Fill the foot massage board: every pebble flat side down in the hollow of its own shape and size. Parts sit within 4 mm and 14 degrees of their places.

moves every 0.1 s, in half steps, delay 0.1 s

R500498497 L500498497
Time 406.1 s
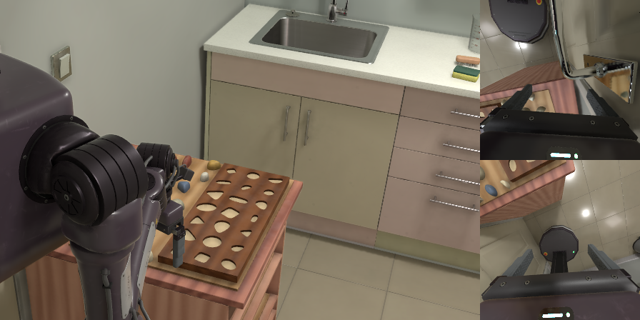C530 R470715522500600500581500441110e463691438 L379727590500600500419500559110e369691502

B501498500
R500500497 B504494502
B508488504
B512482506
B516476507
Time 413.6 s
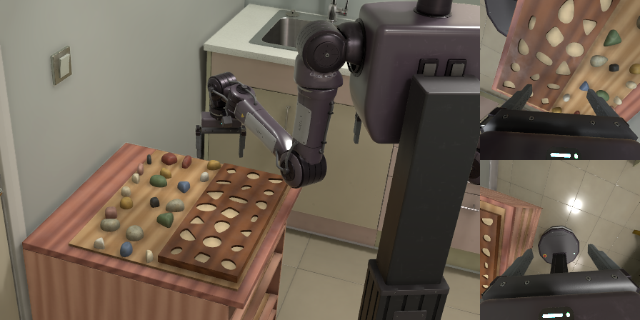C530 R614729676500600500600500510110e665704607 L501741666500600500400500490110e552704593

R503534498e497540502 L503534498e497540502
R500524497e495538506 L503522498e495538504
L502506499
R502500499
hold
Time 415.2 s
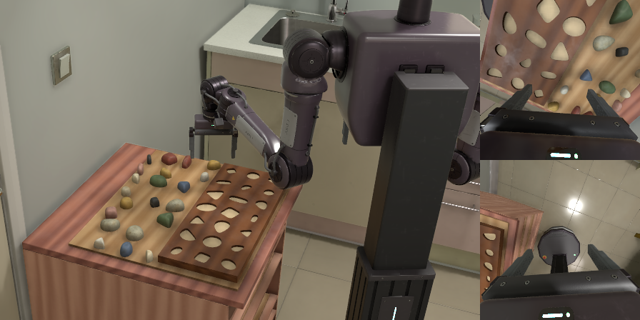C530 R609735688500600499600500510110e660711618 L496748678500600499400500490110e547711603

hold
hold
hold
hold
hold
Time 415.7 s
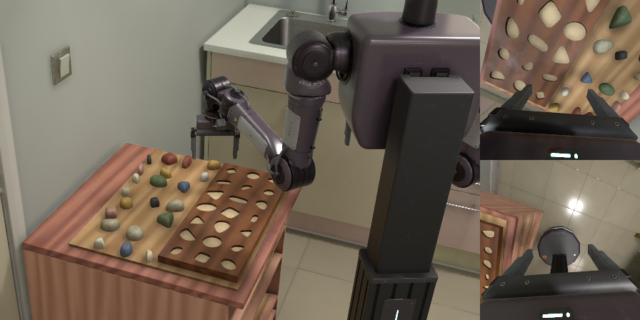C530 R609735686500600499600500510110e660711618 L496747677500600500400500490110e547711604

hold
L489498506497510500460
L472500519493524500460
R500500503 L452500532488538501460
L439500539486550501500
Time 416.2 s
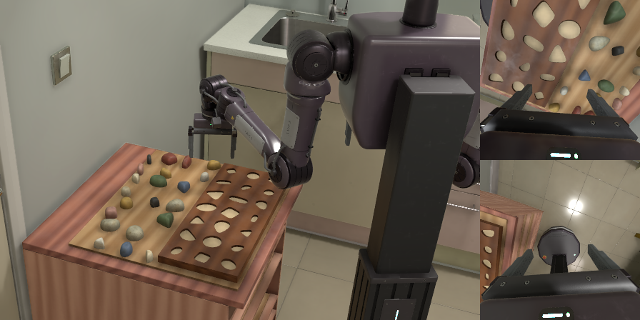C530 R610734685500600500600500510110e660711618 L492747679500600496400500503110e541710610

L427500546485556504500
L418502550485560507460
L415504553484560509463
L414506556486560511500
L415510557487562513500
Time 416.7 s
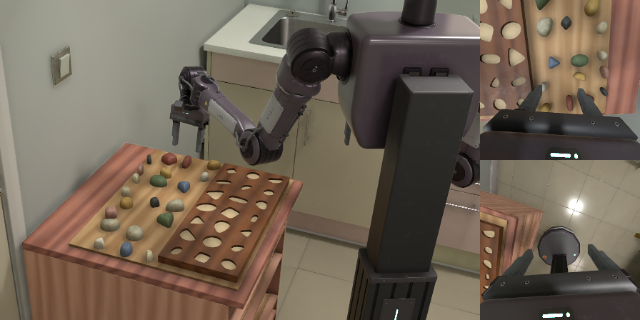C530 R609734686500600500600500510110e661711617 L473748692491598484413500550070e525704624

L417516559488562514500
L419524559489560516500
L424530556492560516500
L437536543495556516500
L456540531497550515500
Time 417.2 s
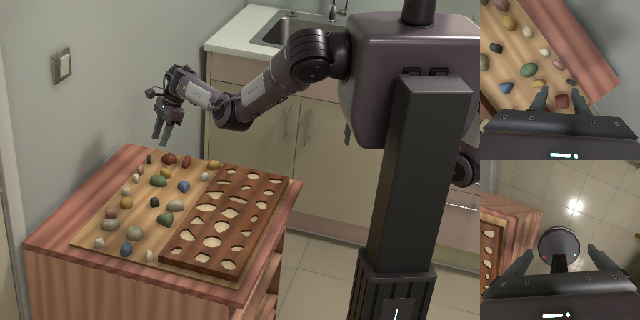C530 R609734686500600500600500510110e661711617 L450754708469593483455501589046e508688638

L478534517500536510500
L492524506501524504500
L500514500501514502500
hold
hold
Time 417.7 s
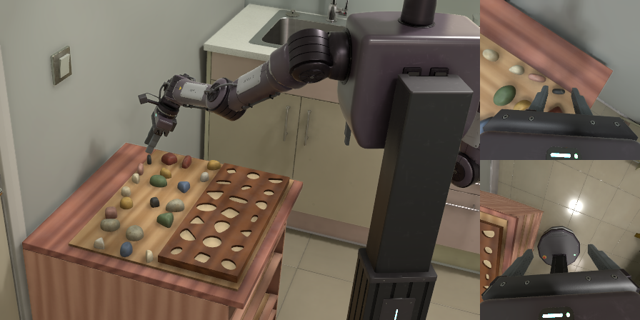C530 R610734686500600500600500510110e661711617 L442763713458591492483501599046e505683642

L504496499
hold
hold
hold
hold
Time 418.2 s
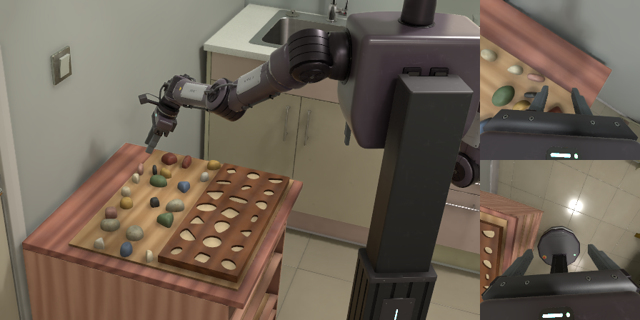C530 R609734686500600500600500510110e661711617 L443763713458591493483500599046e505683641

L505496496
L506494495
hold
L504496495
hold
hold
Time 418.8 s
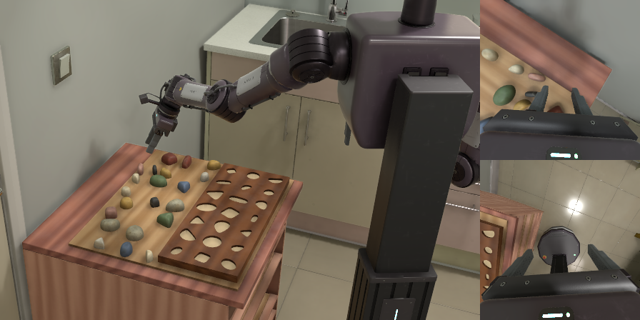C530 R609734686500600500600500510110e661711617 L443762713458591493484500599046e505683641

L507496487502500499492
L514496472
L519498455500498500500
L521498446
L520498444500498500500
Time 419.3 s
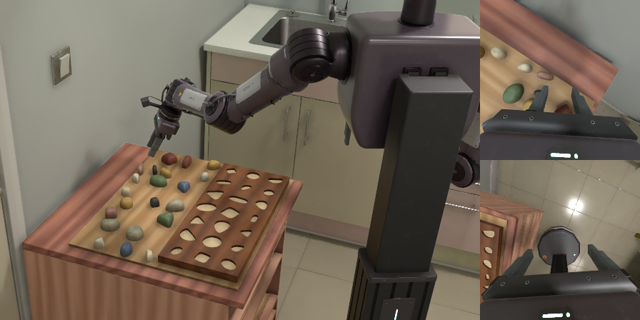C530 R609734686500600500600500510110e661711617 L446762706458591493483500599046e504688633

L519498450500498500500
L515500463500498500500
L509502478
L506500491
hold
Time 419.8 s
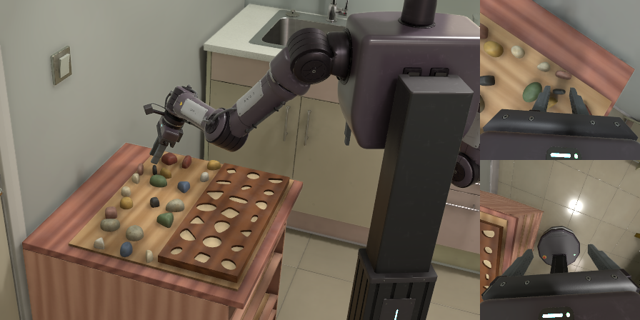C530 R610734686500600500600500510110e660711617 L449763697458591493482499598038e505694620

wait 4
L502498499
hold
hold
L502514499
L502528499500498500500
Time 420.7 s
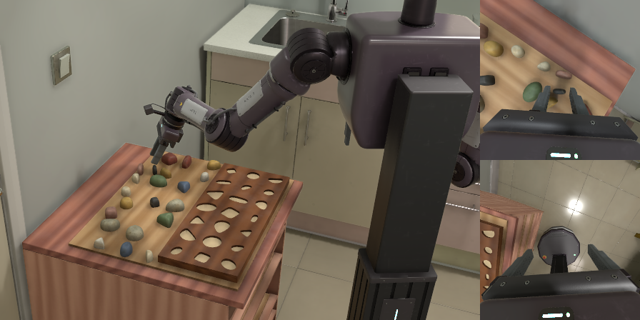C530 R609734686500600500600500510110e661711617 L449763697459591493482499598038e505694620

L502530499
L503524500
L503518498
L503510498500500500488
L502504499
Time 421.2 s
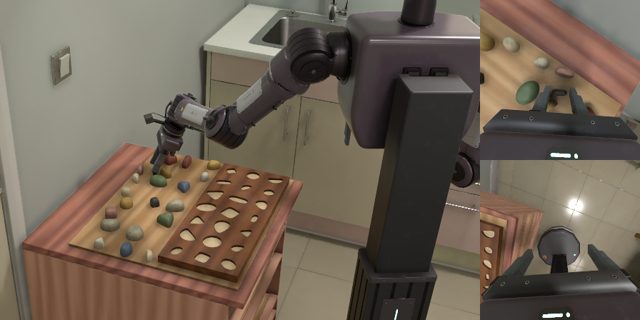C530 R609734686500600500600500510110e661711617 L449771697459591492481500598038e505693623

L502502499
hold
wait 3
L503496498500500500495
hold
hold
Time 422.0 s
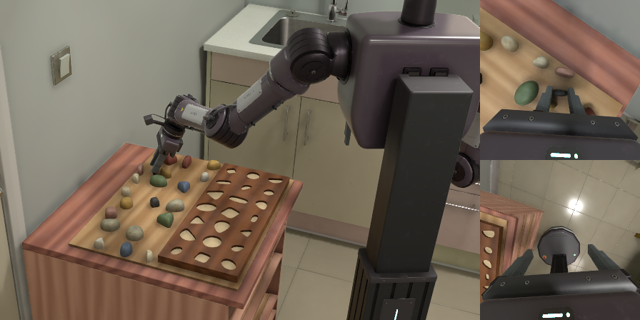C530 R610734686500600500600500510110e661711617 L449772697459591492481500598030e505693623

L503480498e505504496
L505462496
L519446485501502502500
L535440470500506503500
L558450451498508501500
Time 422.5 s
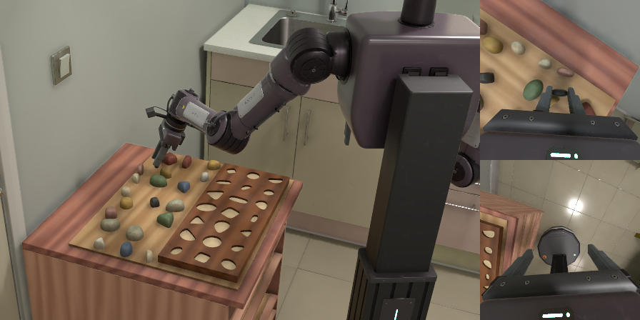C530 R609734686500600499600500510110e661711617 L453761694458590493483499599030e507696615

L575468437499510498500
L586486429500512500500
L588496427500514500500
L588500427497514500500
L586500429497514500500
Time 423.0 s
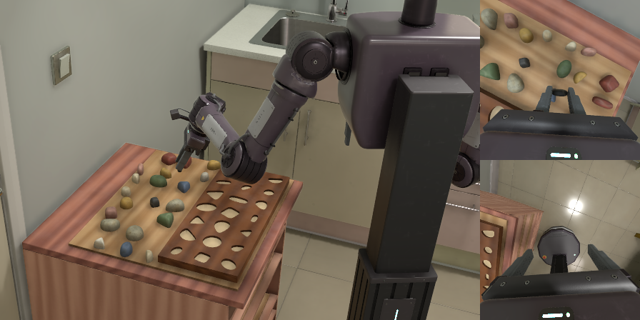C530 R610734686500600500600500510110e660711617 L472757678457590498493499600030e516702596

L589502429500514500500
L589502429500514500500
L589500429499514498500
L588500430499514498500
L588500430500514500500
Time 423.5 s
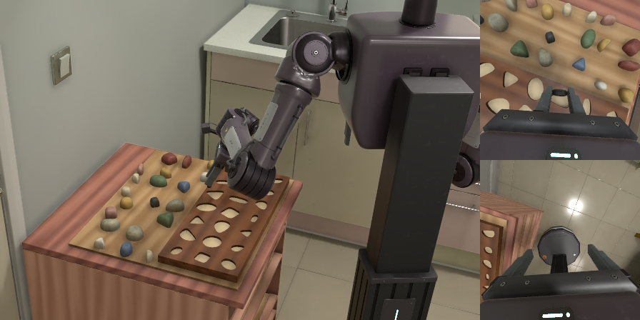C530 R610734686500600500600500510110e660711617 L498757656457590504508500600030e518693568

L588500430500514500500
L588502430500514500500
L587502433499514498500
L578504440499514498500
L565508453500512497500
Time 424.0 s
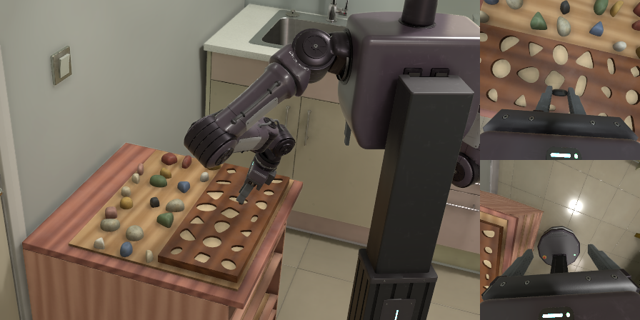C530 R609734686500600500600500510110e660711618 L519758639458590509521500598030e496673567

L541512468500508500500
L521516481500504500500
L508512491
hold
L500500497
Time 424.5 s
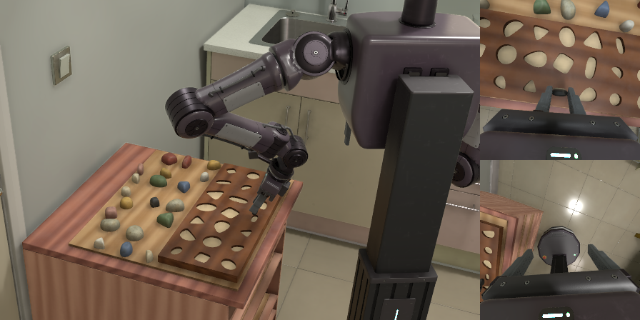C530 R609734686500600500600500510110e660711618 L526760633459591511526500597030e484665585

hold
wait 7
L502500499
hold
L503500498
hold
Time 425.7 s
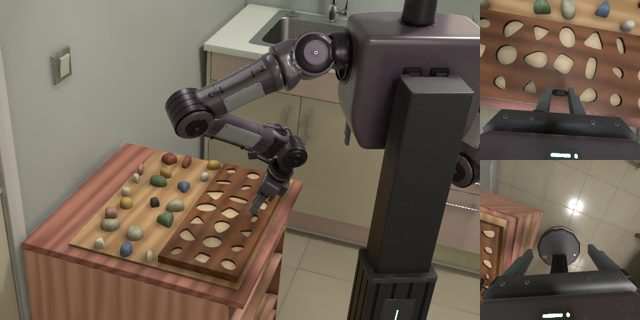C530 R609734686500600500600500510110e660711617 L526761633459591511526500597030e484665585

L502500499
L502510499
L502522499
L503524500500498500500
L503522498
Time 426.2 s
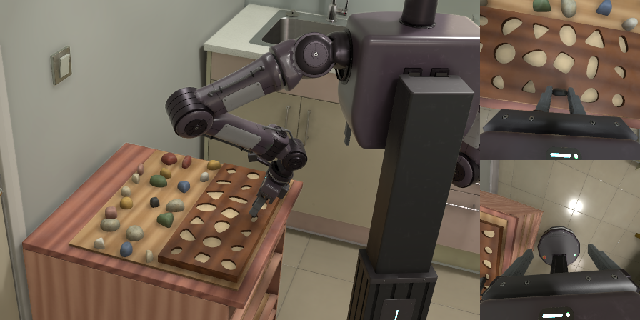C530 R610734686500600500600500510110e660711618 L526764633459590511526500597030e484667588

L505516496
L502508499500500500510
L502504496500500500509
hold
hold
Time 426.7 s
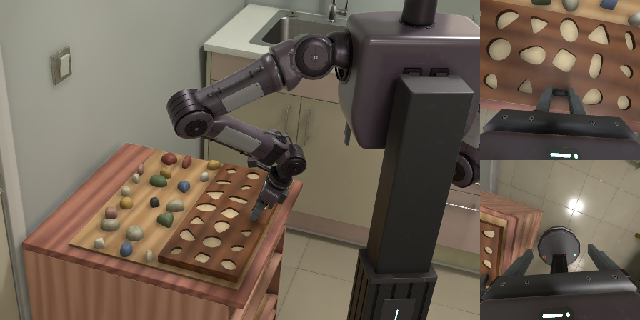C530 R610734686500600500600500510110e660711618 L526767633459591510525500597030e484668590

hold
hold
hold
hold
L503484498
L503470500
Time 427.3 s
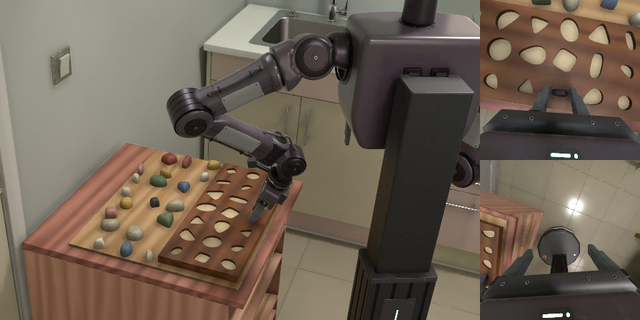C530 R610734686500600500600500510110e660711617 L526767633459591511525500597039e484668590

L492472503499498496500
L479482506500494493500
L468488504499490496500
L466486508499490496500
L454490512500488493500
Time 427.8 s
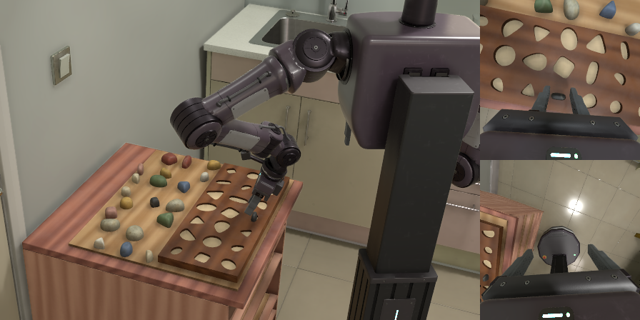C530 R610734686500600500600500510110e660711617 L521761635463593508520500598039e493669569

L435494517500484493500
L421496518498484491500
L415498520499482488500e651614503
L411500518500480487500e634620566
L413498521500480487500e608612611
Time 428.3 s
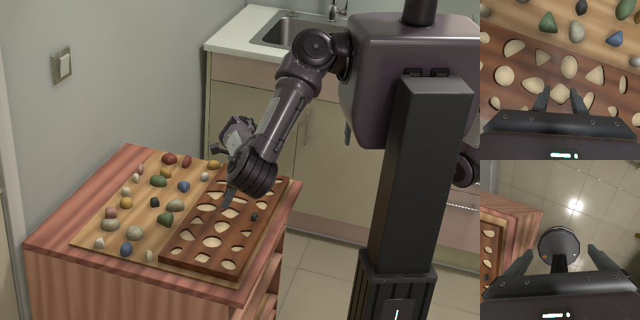C530 R610734685500600500600500510110e660711618 L504761639471596502507500600039e523688557

L423498521501482489500e610596647
L429498522500482490500e596570665
L425500520500482487500e548540662
L413496524502480486500e491516636
L402496527502478486500e451502598
